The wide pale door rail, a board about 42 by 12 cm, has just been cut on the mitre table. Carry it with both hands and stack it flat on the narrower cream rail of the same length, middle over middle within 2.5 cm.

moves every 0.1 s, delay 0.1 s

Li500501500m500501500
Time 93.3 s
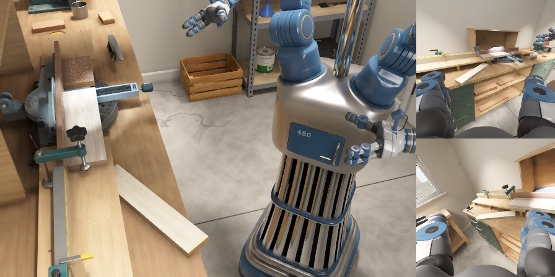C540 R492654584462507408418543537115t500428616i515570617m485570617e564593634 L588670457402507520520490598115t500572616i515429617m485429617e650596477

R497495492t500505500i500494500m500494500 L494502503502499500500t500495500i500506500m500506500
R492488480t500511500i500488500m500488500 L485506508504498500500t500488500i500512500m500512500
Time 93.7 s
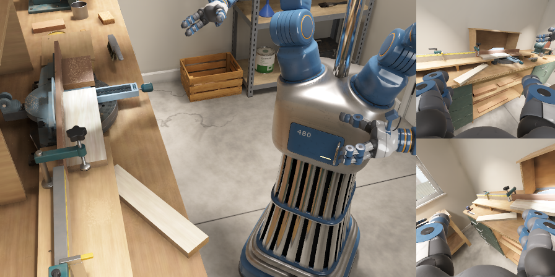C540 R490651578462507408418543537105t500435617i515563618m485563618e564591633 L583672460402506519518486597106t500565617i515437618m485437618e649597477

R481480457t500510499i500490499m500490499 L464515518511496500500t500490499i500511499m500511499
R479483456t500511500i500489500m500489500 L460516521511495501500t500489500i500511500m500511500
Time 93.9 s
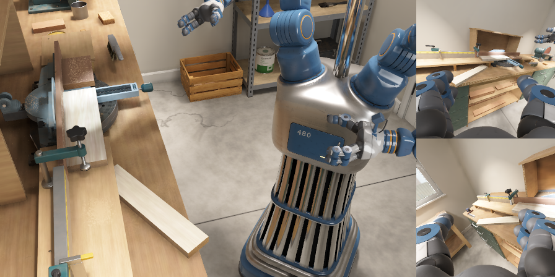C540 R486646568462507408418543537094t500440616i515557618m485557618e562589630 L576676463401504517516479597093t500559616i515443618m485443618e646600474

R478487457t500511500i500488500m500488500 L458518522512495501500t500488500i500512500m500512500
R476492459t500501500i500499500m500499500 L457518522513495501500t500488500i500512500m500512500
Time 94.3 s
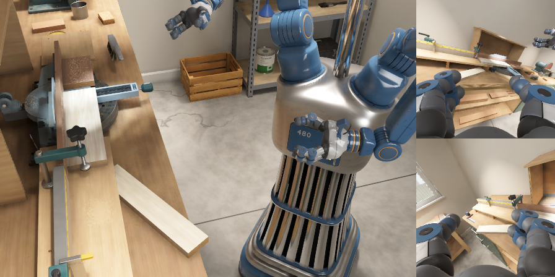C540 R476641550462507408418543537077t500449616i515548618m485548618e552587626 L557683472400499509509461592069t500547616i515456617m485456617e634608467

R475510473494506495500t500504500i500495500m500495500 L458518522514494500500t500496500i500503500m500503500
R476516476491509492500t500501500i500499500m500499500 L459517520513494501500t500493499i500506499m500506499
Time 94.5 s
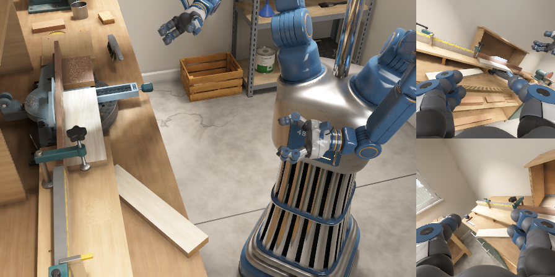C540 R471643543460505408420547538072t500452616i515547618m485547618e543586622 L547687476400498505505452587064t500544616i515458617m485458617e626614465

R478518482491510492500t500510499i500492499m500492499 L464516518512495501500t500486497i500512498m500512498
R481516489492509494500t500502500i500498500m500498500 L470512515511496501500t500501500i500500501m500500501
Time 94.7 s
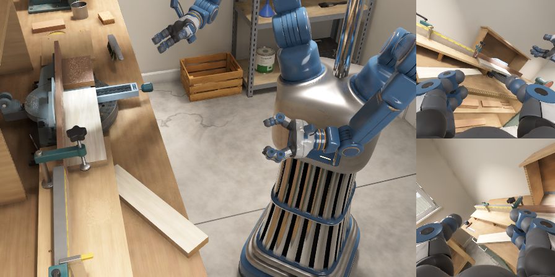C540 R466647537454502411426555539071t500452616i515545618m485545618e533585614 L538691481400496500502443582058t500541616i515460617m485460617e619620464

R484517493492508494500t500506499i500494499m500494499e472529524 L474510513510496501500t500503501i500498501m500498501
R483522494491509493500t500498500i500501500m500501500e468542533 L473511515510495501500
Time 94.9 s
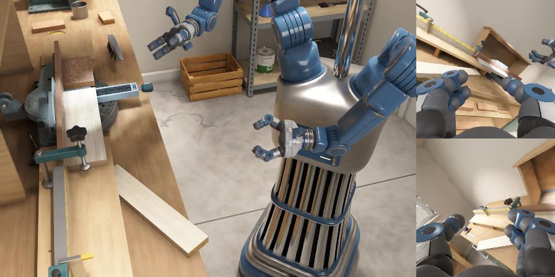C540 R462650535449499414431560541063t500456616i515542617m485542617e526587612 L532694483400495497500437577050t500537615i515464617m485464617e613626463

R480529494490510491500 L468513517512495501500
R478535493490510490500t500498500 L465514516513495501500i500498500m500498500
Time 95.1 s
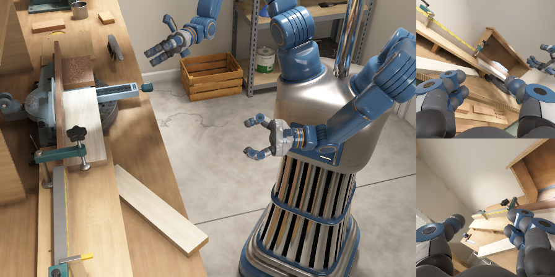C540 R458656534443496418438567540062t500457616i515541617m485541617e519597620 L525697487400495493498431572058t500541616i515461618m485461618e608631463

R478538495490511490500 L465514516514494501500
R478539499490511490500 L467513516514494500500
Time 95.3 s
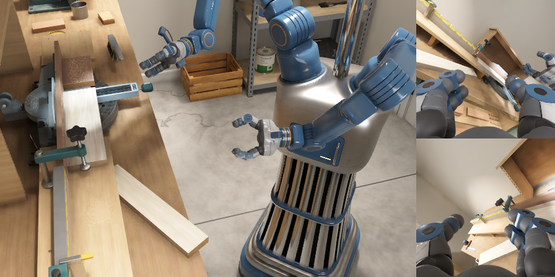C540 R453664532436495423446575539065t500455616i515543617m485543617e510608624 L517700490401495488496424564059t500542616i515460618m485460618e602637465

R478540501489511490500 L469512516514495500500
R478541502489511491500 L470512515513495501500
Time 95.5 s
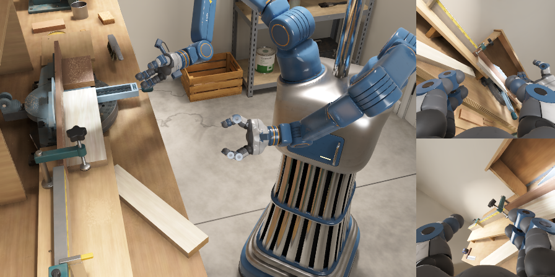C540 R448673532430494429456582537065t500455616i515543617m485543617e503620625 L510703493402496483494417555060t500542616i515460618m485460618e597643466

R479542503490511491500 L471512514514494501500
R479541504490511490500 L472511513514494501500
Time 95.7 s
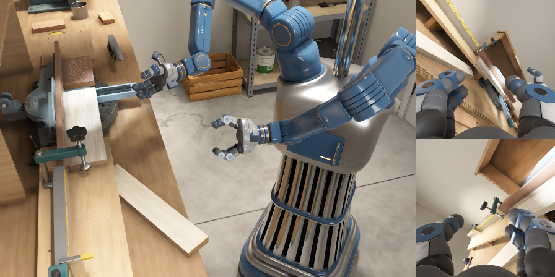C540 R443682532424494436465587534065t500455616i515543617m485543617e497633625 L503706496402497479493412546060t500542616i515460618m485460618e592648469

R479540505489511490500 L473510513513494501500
R479540505489511490500 L474510512513494501500
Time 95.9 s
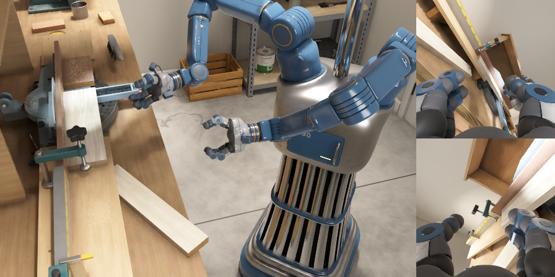C540 R439691533418495443475592529065t500455616i515543617m485543617e494644624 L496708499403498474492407536060t500542616i515460618m485460618e588654472

R479539505489510490500e493539489 L475509511514495501500
R479537504489511491500e492532485 L476509510514495501500
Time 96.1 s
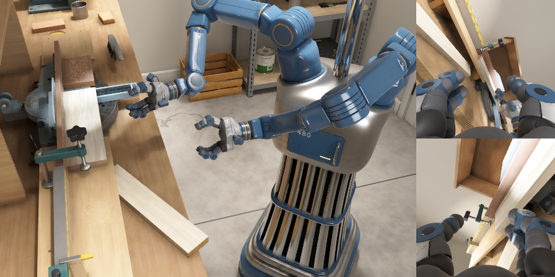C540 R434700533413498450484596523065t500455616i515543617m485543617e492654623 L491710501405500470492404526060t500542616i515460618m485460618e584659475

R479534503489511491500e493529484 L477508510514495501500
R479531502489511490500 L479507509513495501500
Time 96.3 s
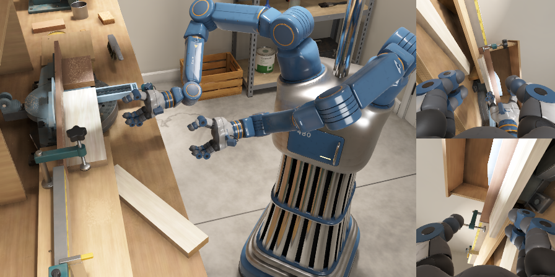C540 R429709534410500457492598516065t500455616i515543617m485543617e491662620 L485712503406502466492401515060t500542616i515460618m485460618e581663478

R479528501490510490500 L480506509513495501500e494523513
R480523499492508493500 L482506508510496501500e496524512
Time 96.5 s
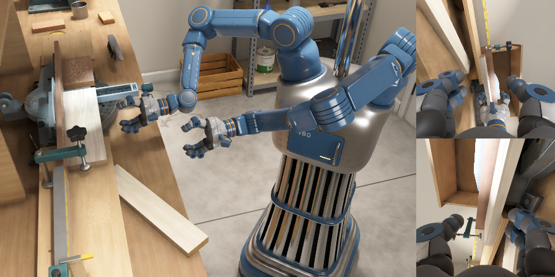C540 R424715534406504465501600508065t500455616i515543617m485543617e490668616 L480714505407505463493400505060t500542616i515460618m485460618e579667482

R482518497496504497500 L484506505505498500500e494515512
R488512498499502498500 L489504504502499500500e495508509
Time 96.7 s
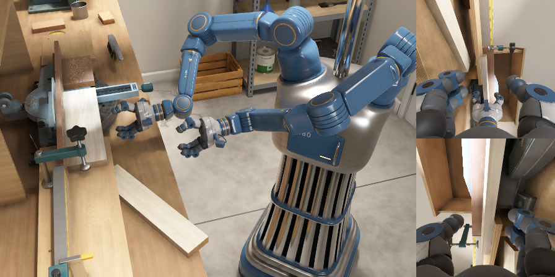C540 R420720534405506469506600502065t500455616i515543617m485543617e489673613 L476715507408507461494400498060t500542616i515460618m485460618e578672484

R495505500
R500500500500500500500 L500499501
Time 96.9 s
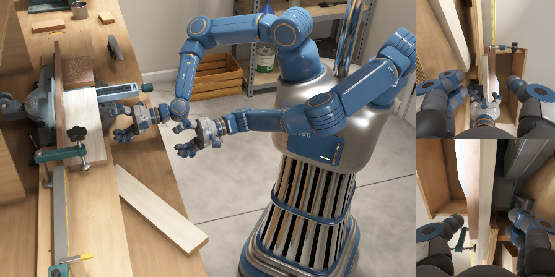C540 R418723533405507470507600502065t500455616i515543617m485543617e489676611 L474716507409507460493400497060t500542616i515460618m485460618e577674486

hold
hold
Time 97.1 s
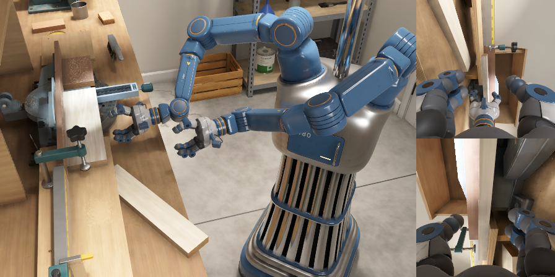C540 R418722533405507470507600502065t500455616i515543617m485543617e489676611 L474716507409507460494400497060t500542616i515460618m485460618e576675487

R499499501
Le502503498
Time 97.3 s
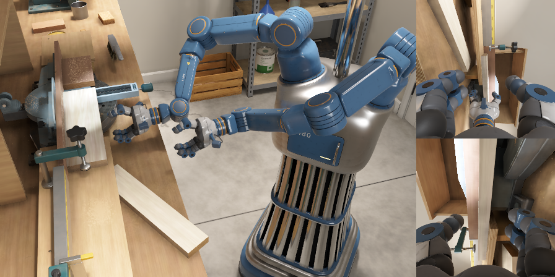C540 R418723533405507470507600502065t500455616i515543617m485543617e489676611 L474716507409507460493400497060t500542616i515460618m485460618e576674487

Re500502502 Le503507497
R501499500e499503503 L500499500e504510495
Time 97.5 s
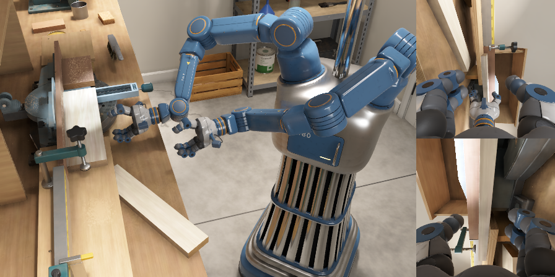C540 R417722533405507470507600502065t500455616i515543617m485543617e489676611 L474716507409507460494400497060t500542616i515460618m485460618e577675486

Re499503503 Le505513494
Re499504504 Le506517493
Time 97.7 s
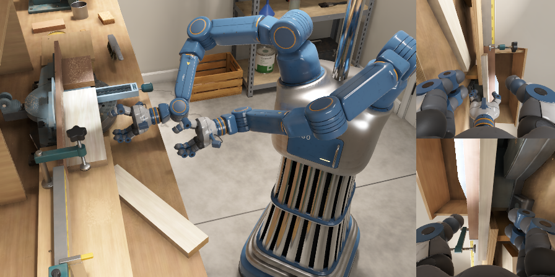C540 R418723533405507470507600502065t500455616i515543617m485543617e489676612 L474716507409507460493400497060t500542616i515460618m485460618e577677486

Re499504504 Le506520493
Re499505504 Le507523493
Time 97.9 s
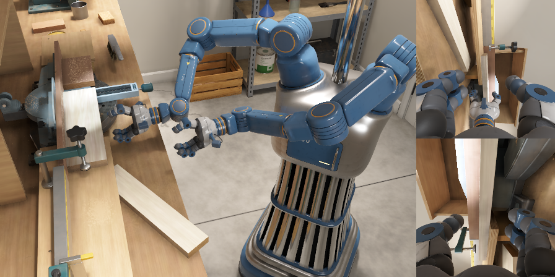C540 R418722533405507470507600502065t500455616i515543617m485543617e489677612 L474716507409507460493400497060t500542616i515460618m485460618e579681484

Re499505504 Le507526494
Re499505503 Le507529495
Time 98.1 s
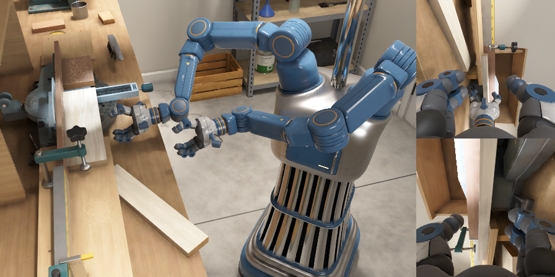C540 R418722533405507470507600502065t500455616i515543617m485543617e488679613 L474716507409507460493400497060t500542616i515460618m485460618e580686483

Re499505503 Le507530496
Re500505503 Le507530497
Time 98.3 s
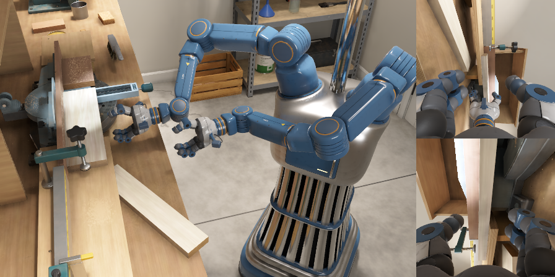C540 R418722533405507470507600502065t500455616i515543617m485543617e488680614 L474716507409508460493400497060t500542616i515460618m485460618e582692482

Re500504503 Le506529499
R500500500e500504502 Le505528500
